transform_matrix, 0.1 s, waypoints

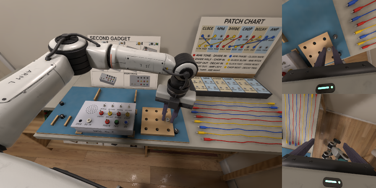R 300 -386 254, 0 0 -100, -94 -33 0, 128. L 440 -10 42, 0 0 -100, -2 -100 0, 26. Base. Camera 148 25 458, 68 21 -70, 30 -95 0
right matrix: 0.327 -0.945 -0.001 0.300 -0.945 -0.327 0.001 -0.386 -0.001 0.000 -1.000 0.254; gripper: 0.128
left matrix: 1.000 -0.022 -0.002 0.440 -0.022 -1.000 -0.003 -0.010 -0.002 0.003 -1.000 0.042; gripper: 0.026
base: 0.000 0.000 0.000

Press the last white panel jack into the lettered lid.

right matrix: 0.329 -0.944 -0.006 0.301 -0.944 -0.329 0.002 -0.386 -0.004 0.004 -1.000 0.254
left matrix: 1.000 -0.018 0.000 0.440 -0.018 -1.000 -0.002 -0.010 0.000 0.002 -1.000 0.041
